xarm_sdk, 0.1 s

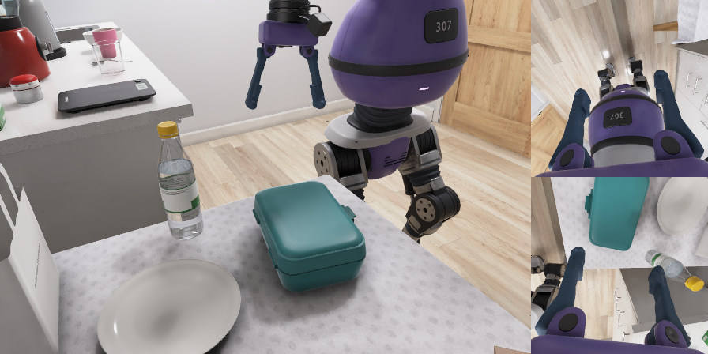R 419 -592 235, 15 -16 -98, -20 -97 13, 100. L 371 -65 390, 0 0 -100, 0 -100 0, 100. Camera 983 -869 443, -81 33 -48, 41 91 -6
right.set_servo_cartesian([418.8, -591.5, 234.8, 172.4, -10.3, -10.2])
right.set_gripper_position(850)
left.set_servo_cartesian([371.3, -64.6, 389.5, 179.9, 0.0, 0.1])
left.set_gripper_position(850)

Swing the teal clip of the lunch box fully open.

right.set_servo_cartesian([428.7, -607.9, 195.6, 169.5, -12.4, -11.3])
left.set_servo_cartesian([371.4, -64.6, 389.7, 179.9, 0.0, 0.1])
